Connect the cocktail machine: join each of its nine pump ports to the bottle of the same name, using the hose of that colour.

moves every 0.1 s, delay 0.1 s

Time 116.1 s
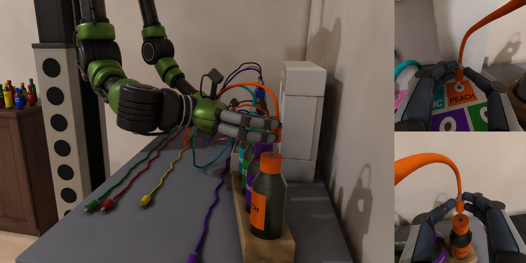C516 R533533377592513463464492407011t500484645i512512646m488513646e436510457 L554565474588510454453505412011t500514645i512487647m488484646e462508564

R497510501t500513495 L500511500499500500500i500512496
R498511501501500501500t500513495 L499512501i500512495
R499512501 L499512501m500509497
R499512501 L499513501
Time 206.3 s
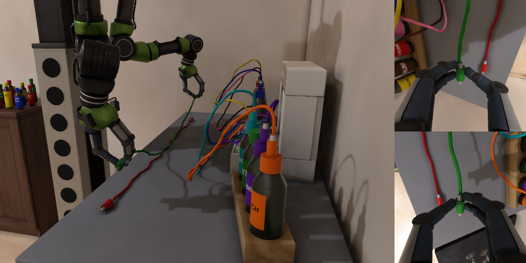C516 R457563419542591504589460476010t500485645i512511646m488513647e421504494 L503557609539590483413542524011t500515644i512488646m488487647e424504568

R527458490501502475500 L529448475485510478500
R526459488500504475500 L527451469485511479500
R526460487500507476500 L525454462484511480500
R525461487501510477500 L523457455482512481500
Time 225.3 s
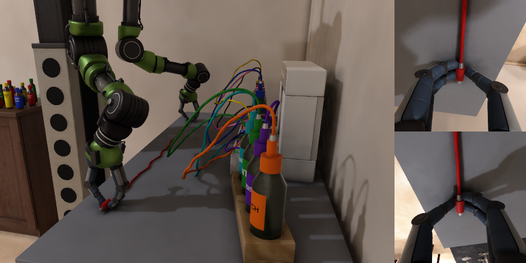C516 R446590417504599488597493477012t500483645i512512647m488514646e418505488 L493590619509599509403506523012t500515645i512487646m488486646e431507575

R500493501m500492497 L500491499500500498500
R500487503 L499485498500500497500t500492497i500507497m500507497
R501482504 L498481496499500497500t500493498i500506498m500506498
R501480507 L497479495499500496500
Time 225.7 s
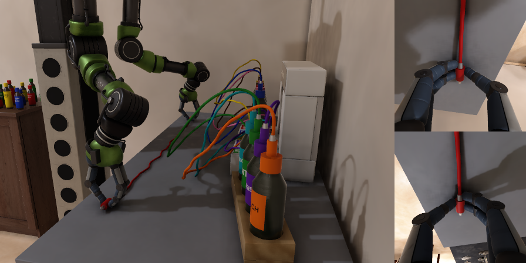C516 R447589417504599488597493477010t500485644i512512646m488514646e418505489 L493589618510599509403508523011t500515645i512487646m488486646e430506575

R501481508 L496480494499500496500t500493498
L497485495
R500493504 L498491496
hold
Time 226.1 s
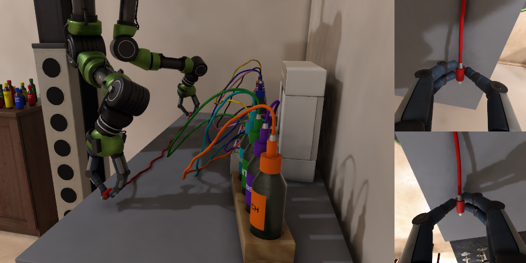C516 R447584419504599488597493477010t500485644i512512646m488514646e416504491 L492583617514599508403512522012t500515645i512487646m488486646e426505573

R500499501501499500500
R500499500
hold
hold
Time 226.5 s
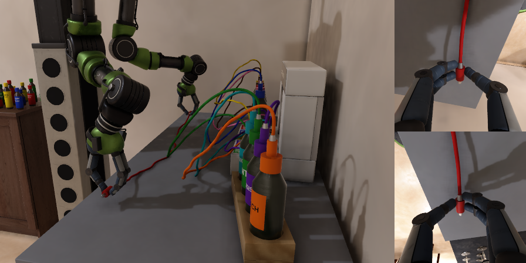C516 R447583420504599489597493478010t500485644i512512646m488514646e416504491 L492582616514599508403512522012t500515645i512487646m488486646e425505573

hold
hold
hold
L500501500
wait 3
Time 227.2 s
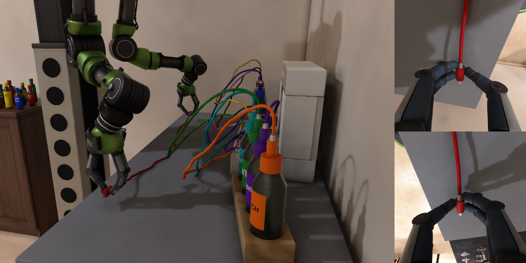C516 R447583420504599489597493478010t500485644i512512646m488514646e416504491 L492582616514599508403512522012t500515645i512487646m488486646e425505573

hold
R503488499502496498500 L501494497496500498500
R506476498505491496500 L503488494493500496500
R511461496507485493500 L505480491489499494500
R515452496507482490500 L507476489487499492500
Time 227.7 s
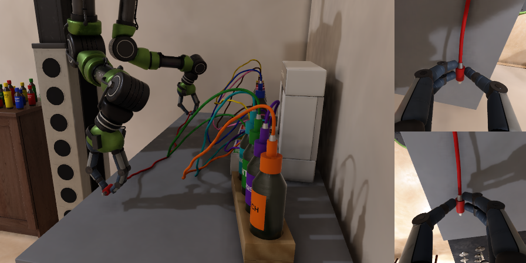C516 R448580419506599491598492481010t500485644i512512646m488514646e416504492 L493581615516599505404514522012t500515645i512487646m488486646e425505572

R521444496506479487500 L509472489486499490500
R525439498504478484500 L510471490486500488500
R531436500502478481500 L511469492486500487500
R535435503500479479500 L511469494487499486500
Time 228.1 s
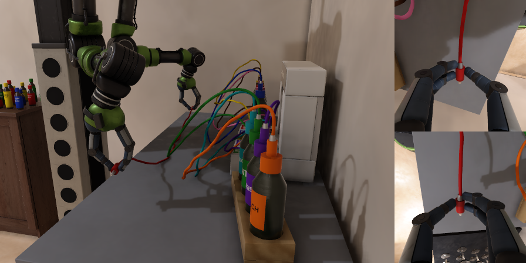C516 R454565418519598500598481500010t500485644i512512646m488514646e416504492 L496573612525597492405526518012t500515645i512487646m488486646e424505570

R540436506498480477500 L512469497488498485500
R543437510497480475500 L513469499489498484500
R545439515498481474500 L514469501490497484500
R546441520499481474500t500509497m500491496 L515468502491496483500
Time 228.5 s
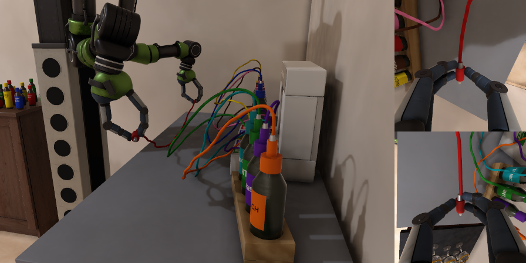C516 R466545420540591505589460521010t500485644i512512646m488514646e416504493 L500564610539590480410542513012t500515645i512487646m488486646e425505567

R546446527501481474500 L516468503491495483500
R547450533504481475500 L516468503491494483500
R546458542507480476500 L518468501490493483500
R545465549511480478500 L519468500489492484500
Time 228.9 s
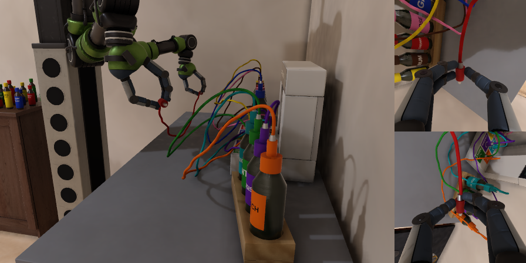C516 R481528427561578515570438537011t500484645i512511646m488513646e415504492 L505554611555579474419558504012t500515645i512487646m488486646e426504565

R543475558515481481500 L520469497489491485500
R540483564519482485500 L520470496488490486500
R536492569523483489500 L520471494488490487500
R532499572526484493500 L521472493487490488500
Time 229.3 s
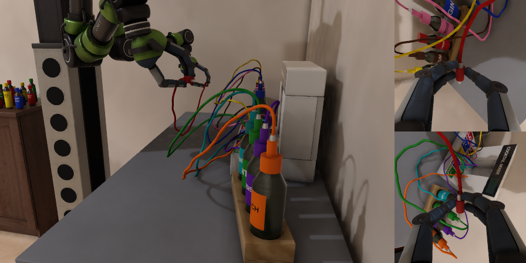C516 R495518444570561538547421540011t500484645i512511646m488513646e413504490 L511544610570566472429570490012t500515645i512487646m488486646e428505564

R527505574528486497500 L521474491487491490500
R523509575529488501500 L521476490487491491500
R520512575530489504500 L521477489487492492500
R518513575530491506500 L521478489486492493500
